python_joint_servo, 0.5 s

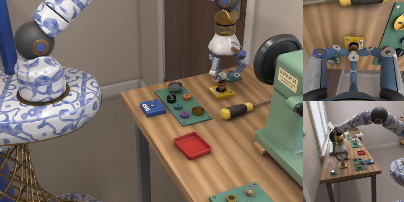R joints -26 50 -48 79 38 67 165, 606 -16 60, 0 0 -100, -98 18 0, 28, tips 0 -22 133, 19 11 133, -19 11 133. Torso joints 498. Base. Camera 306 -1210 738, 6 85 -53, 100 -8 -3
arm.servo_j([-0.460, 0.866, -0.834, 1.384, 0.662, 1.175, 2.874])
arm.gripper.move(0.028)
arm.move_thumb(0.000, -0.022, 0.133)
arm.move_index(0.019, 0.011, 0.133)
arm.move_middle(-0.019, 0.011, 0.133)
torso.move(0.498)
base.move(0.000, 0.000, 0.000)

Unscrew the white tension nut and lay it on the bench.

arm.gripper.move(0.006)
arm.move_thumb(0.000, -0.014, 0.128)
arm.move_index(0.006, 0.004, 0.126)
arm.move_middle(-0.006, 0.004, 0.126)
